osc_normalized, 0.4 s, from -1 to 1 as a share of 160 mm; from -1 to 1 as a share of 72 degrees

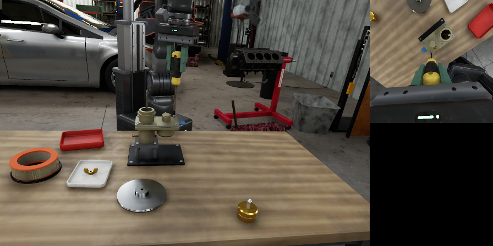R 358 -252 295, 0 0 -100, -97 -25 0, 32. Base. Camera 863 -846 439, -56 73 -39, 77 63 7

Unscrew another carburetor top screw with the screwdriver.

[-0.008, 0.008, 0.002, 0.001, 0.002, -0.670, 0.60, 0.000, 0.000, 0.000]
